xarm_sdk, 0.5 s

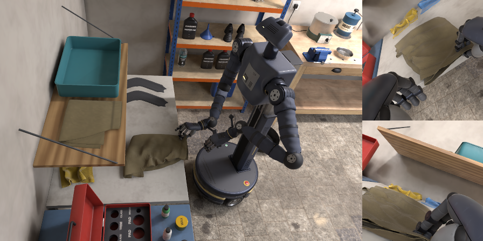R 501 52 826, 71 23 -67, 71 -15 69, 2, tips 15 34 125, 22 50 125, 4 51 125, -12 48 122, -27 89 109. L 372 206 899, 7 -2 -100, -99 15 -8, 55, tips 15 -12 125, 21 -82 125, 4 -82 125, -12 -82 122, -27 -85 109. Base. Camera 1039 1058 2204, -31 -61 -73, -94 32 13
right.set_servo_cartesian([501.1, 52.4, 826.1, 134.1, -15.5, 93.2])
right.set_gripper_position(15)
right.move_thumb(15.1, 33.7, 124.6)
right.move_index(21.5, 50.1, 125.5)
right.move_middle(4.2, 50.8, 125.4)
right.move_ring(-12.4, 48.0, 122.4)
right.move_little(-27.5, 89.3, 109.0)
left.set_servo_cartesian([372.5, 206.0, 898.8, -175.7, -0.4, -99.0])
left.set_gripper_position(488)
left.move_thumb(15.0, -11.6, 124.5)
left.move_index(20.8, -81.7, 125.2)
left.move_middle(3.9, -81.7, 125.4)
left.move_ring(-12.3, -82.0, 121.8)
left.move_little(-27.4, -84.6, 109.0)
base.move(0.0, 0.0, 0.0)

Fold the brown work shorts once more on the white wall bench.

right.set_servo_cartesian([498.9, 52.1, 827.6, 134.2, -15.5, 93.1])
right.set_gripper_position(0)
right.move_thumb(17.1, 50.5, 118.6)
right.move_index(20.4, 40.9, 121.5)
right.move_middle(4.6, 45.6, 123.3)
right.move_ring(-12.1, 47.5, 121.5)
right.move_little(-27.5, 83.7, 109.0)
left.set_servo_cartesian([372.1, 206.0, 898.9, -175.7, -0.4, -99.0])
left.move_thumb(15.1, -11.7, 124.6)
left.move_middle(3.9, -81.2, 124.8)
left.move_ring(-12.3, -81.6, 121.8)
left.move_little(-27.1, -83.9, 108.8)
base.move(0.1, 0.0, 0.0)
